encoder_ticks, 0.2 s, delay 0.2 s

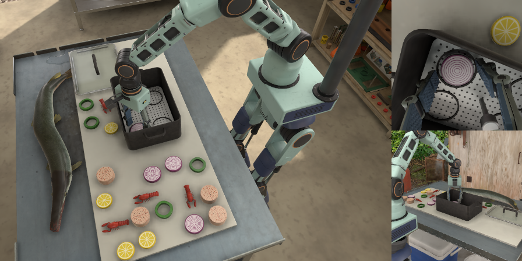R joints -16 41 -25 96 25 46 -56, 567 -7 64, 4 3 -100, 60 -80 0, 69. Torso joints 428. Base. Camera 608 697 957, -21 -56 -81, -94 33 1
1861,2516,1765,3136,2329,2576,1408,69,428,0,0,2048

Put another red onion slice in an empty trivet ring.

1833,2430,1727,3095,2277,2700,1452,69,429,0,0,2048
